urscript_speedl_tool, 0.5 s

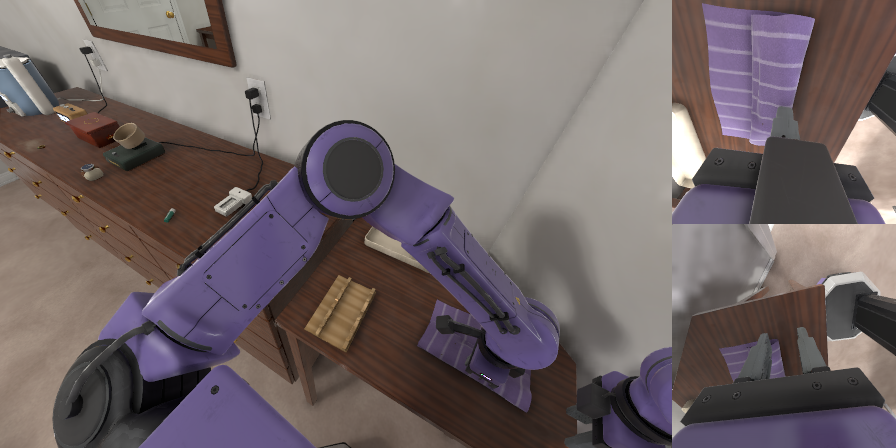R 386 540 77, 0 100 0, -55 0 -84, 38. L 274 581 189, 8 99 12, -57 14 -81, 0. Base. Camera 631, 0 71 71, 100 0 0

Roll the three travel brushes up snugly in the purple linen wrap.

speedl(in_tool([0.000, 0.000, 0.000, 0.00, 0.00, 0.00]), a=5) # right
rq_move(152) # right
speedl(in_tool([0.001, 0.003, 0.044, 0.00, 0.00, -0.02]), a=5) # left
rq_move(254) # left
set_base([0.000, 0.000, 0.000])
